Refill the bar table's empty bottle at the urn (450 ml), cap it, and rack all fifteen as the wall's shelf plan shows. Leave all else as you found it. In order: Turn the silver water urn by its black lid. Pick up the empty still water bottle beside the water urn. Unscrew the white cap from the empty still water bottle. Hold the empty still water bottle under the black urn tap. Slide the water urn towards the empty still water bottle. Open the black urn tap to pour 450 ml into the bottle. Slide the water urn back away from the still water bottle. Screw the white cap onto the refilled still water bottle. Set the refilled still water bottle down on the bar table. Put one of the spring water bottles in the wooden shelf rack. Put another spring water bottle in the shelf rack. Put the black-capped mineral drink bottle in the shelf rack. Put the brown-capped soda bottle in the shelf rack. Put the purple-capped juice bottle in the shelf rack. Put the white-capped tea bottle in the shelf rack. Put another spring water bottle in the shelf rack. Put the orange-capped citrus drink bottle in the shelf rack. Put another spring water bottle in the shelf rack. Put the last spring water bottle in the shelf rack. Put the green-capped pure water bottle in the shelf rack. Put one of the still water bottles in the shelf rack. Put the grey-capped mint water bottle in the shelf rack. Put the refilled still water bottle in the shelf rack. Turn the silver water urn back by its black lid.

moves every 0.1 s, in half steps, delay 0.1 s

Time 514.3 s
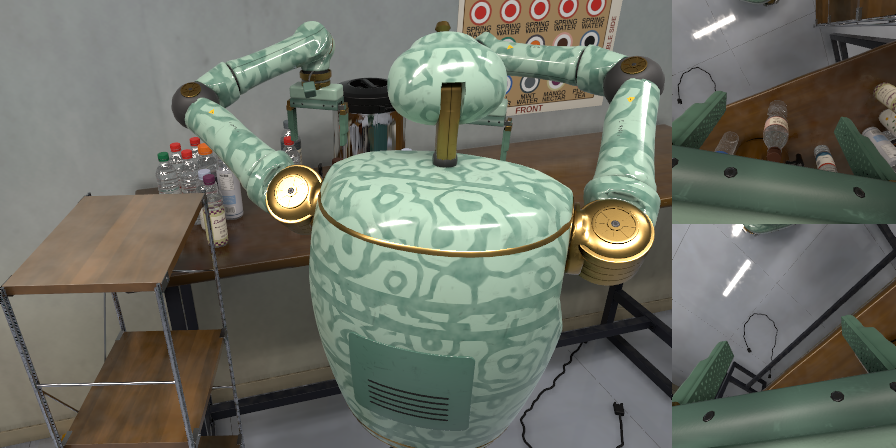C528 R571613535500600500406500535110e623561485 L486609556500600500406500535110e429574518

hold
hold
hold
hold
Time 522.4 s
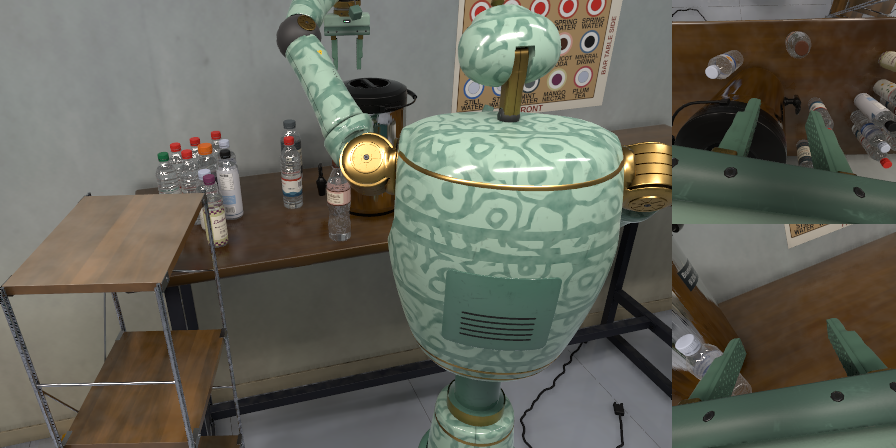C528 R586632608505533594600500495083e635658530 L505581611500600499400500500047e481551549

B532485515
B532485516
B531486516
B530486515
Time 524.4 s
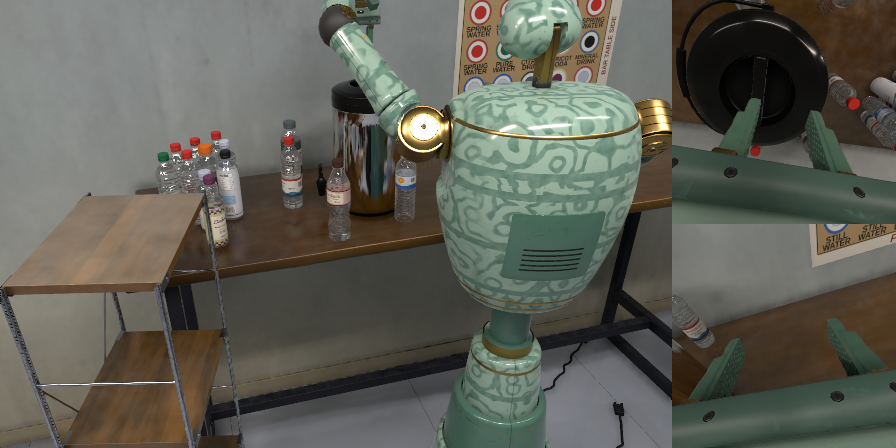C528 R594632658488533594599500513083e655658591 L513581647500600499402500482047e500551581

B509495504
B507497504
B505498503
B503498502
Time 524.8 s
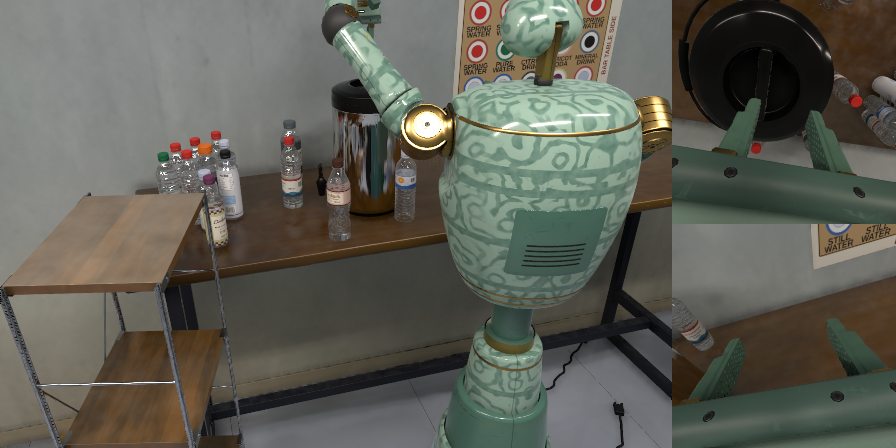C528 R594632661487533594599500514083e656658595 L513581649500600499402500481047e501551583

hold
hold
hold
hold
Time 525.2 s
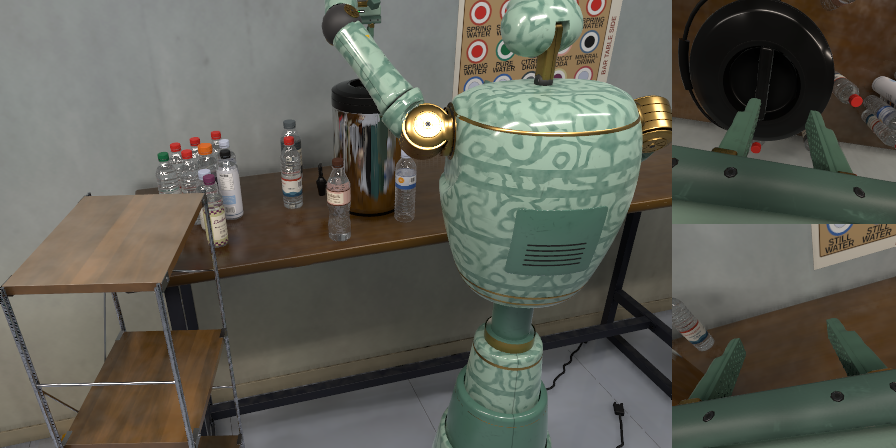C528 R594632661487533594599500514083e657658595 L513581649500600499402500480047e502551583

hold
hold
hold
L511518502
L519540507502498500500
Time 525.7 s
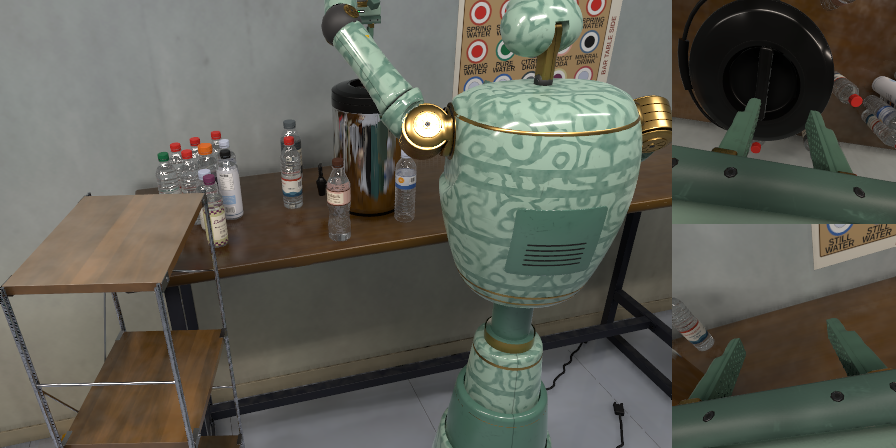C528 R594632661487533594599500514083e657658595 L514581649500600499402500480047e501552584

L526560512502496500500
L531570513500494500497
L528570510e470566529
L521564507e463592536
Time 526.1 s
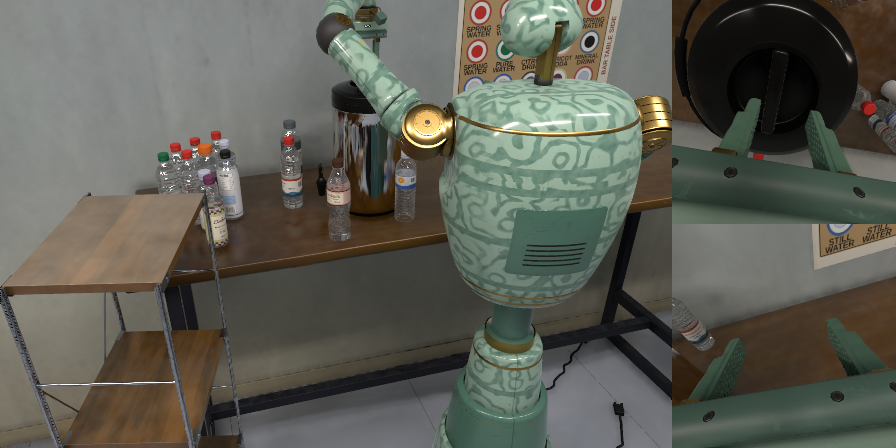C528 R594632661487533594599500514083e657658595 L519595652499600499403499477044e496561588

L507554503e468588528
L500542500e478564514
L500524498502500500500e487536506
L504510497
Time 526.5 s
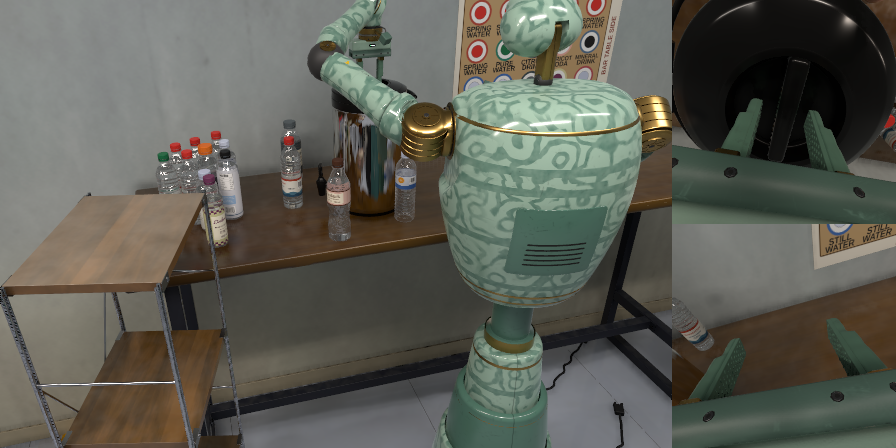C528 R594632661487533594599500514083e657658595 L521605653500600500403500477044e491575592

hold
hold
L500500500500500500464
hold
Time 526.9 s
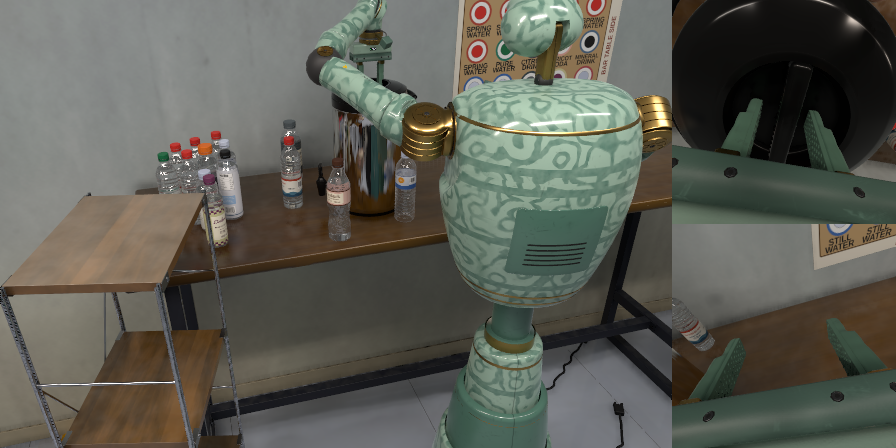C528 R594632661487533594599500514083e657658595 L521606653500600500403500477044e491575592

hold
hold
L504498499500506500500
L504498499500526498500
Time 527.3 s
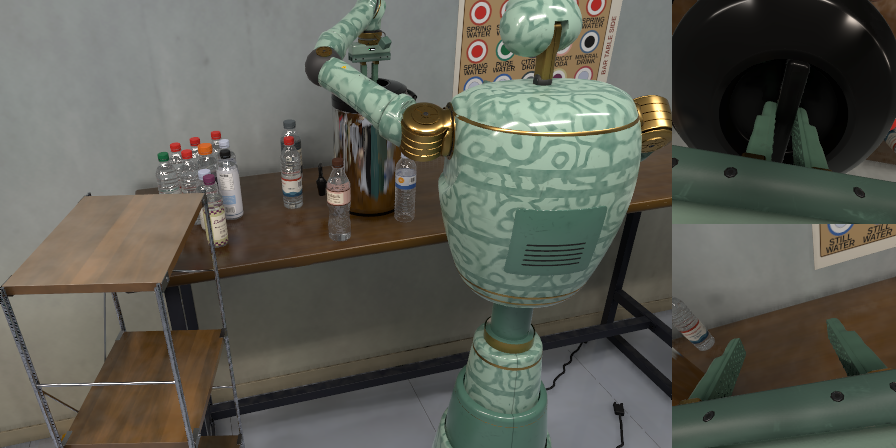C528 R594632661487533594599500514083e657658595 L520606653500600500403500476017e491575592

L504498499500552498500
L504498499500578500500
L504498499500590500500
L504498499500596500500
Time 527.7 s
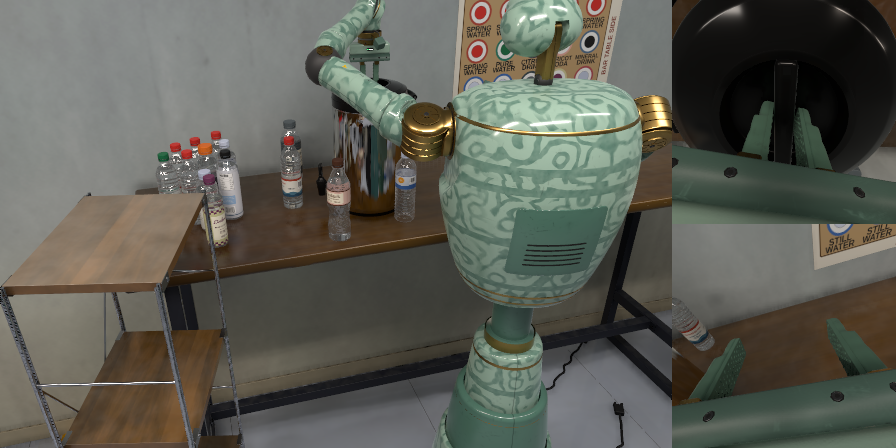C528 R594632661487533594599500514083e657658595 L520606653500600500400500509025e491574591

L504498499500600500500
L504498499498602500500
L504498497500602500500
L504498497500600500500
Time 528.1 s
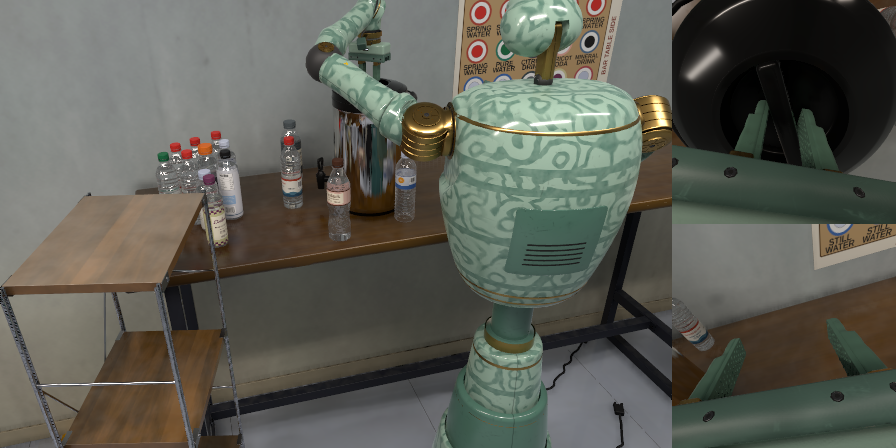C528 R594632661487533594599500514083e657658595 L521606653500600500423500564031e491572591

L502498498500598500500
L502498498500596500500
L502498500500598498500
L504498499500598498500
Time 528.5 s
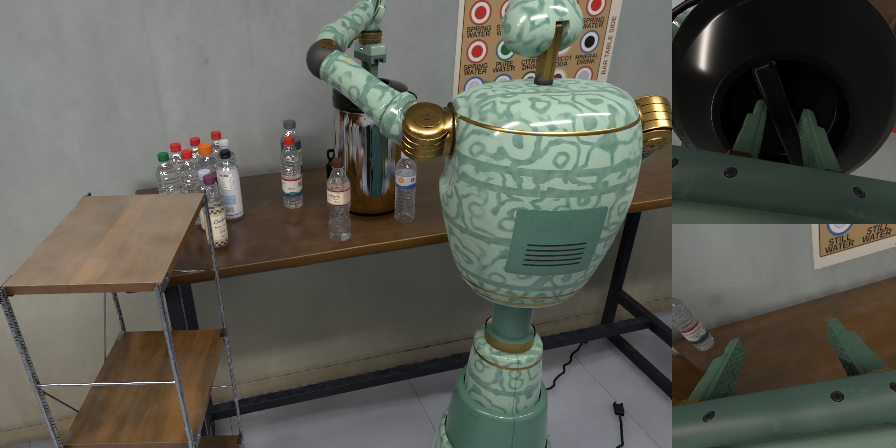C528 R594632661487533594599500514083e657658595 L521606653500600500468500595032e491571590

L504498499500598498500
L506498499500596498500
L506496497500596498500
L504496497500596498500
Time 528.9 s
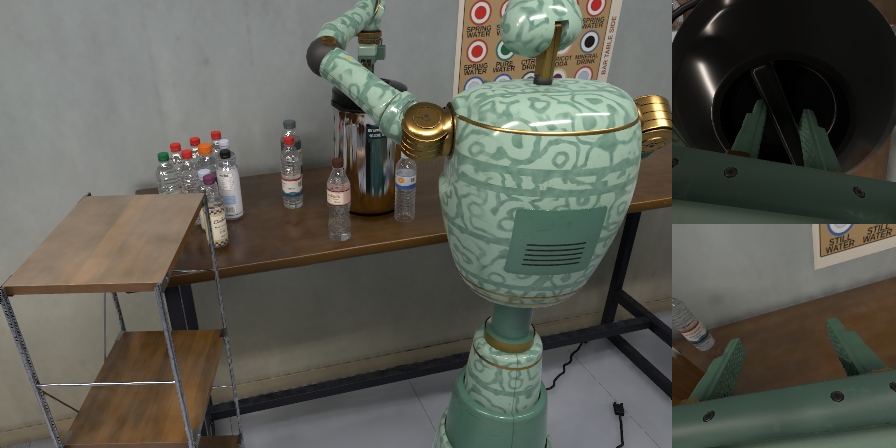C528 R594632661487533594599500514083e657658595 L521606653499600500535500594034e492568589

L504496499500598498500
L504496497500596498500
L506496497500596498500
L506496497500594498500
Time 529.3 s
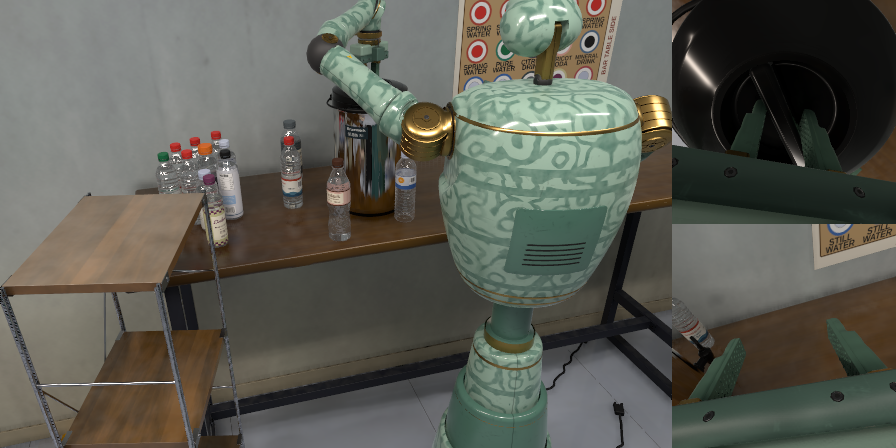C528 R594632661487533594599500514083e657658595 L520606653499600500583500555034e492567588

L504496497498594498500
L502496500498596498500
L504496499500602498500
L504496497500602500500
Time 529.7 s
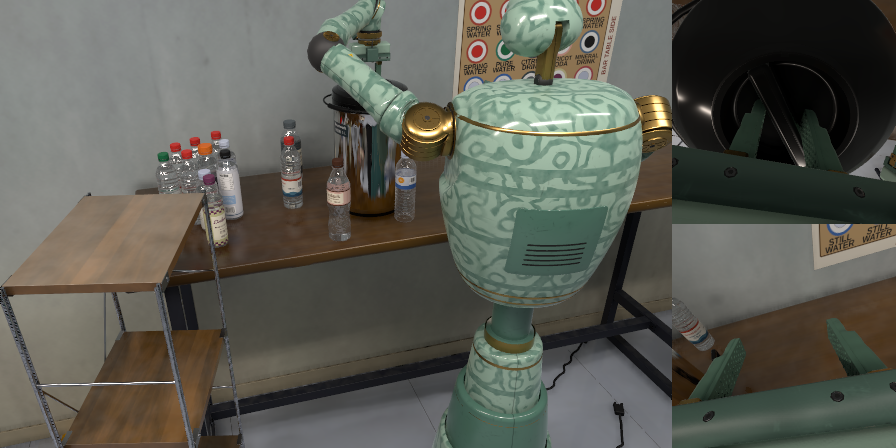C528 R594632661487533594599500514083e657658595 L520606653500600500600500501036e493566588

L504496497502598500500
L504496497500580500500
L502496498500560500500
L502496500500540500500
